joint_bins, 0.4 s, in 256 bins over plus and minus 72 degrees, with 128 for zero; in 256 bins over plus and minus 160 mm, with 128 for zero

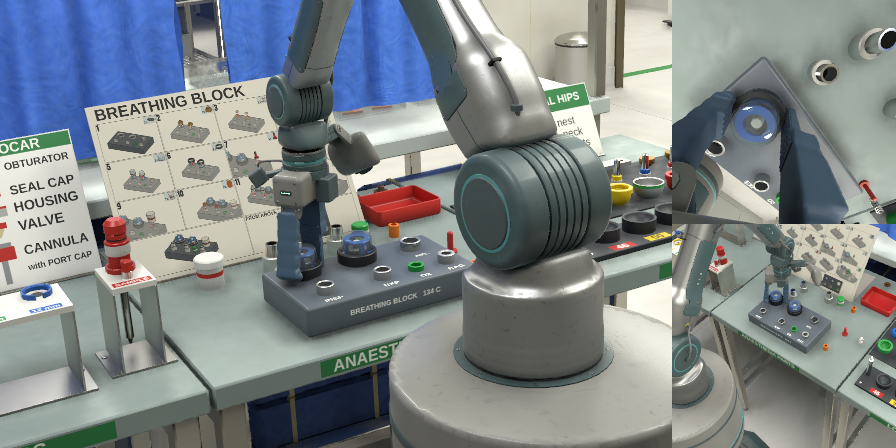R joints -9 35 111 0 34 147, 537 85 60, 0 0 -100, 68 -73 0, 58. Torso joints 161. Base. Camera -941 559 673, 89 -31 -34, -35 -93 -6

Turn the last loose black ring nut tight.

128 128 129 127 127 136 152 128 128 128 128
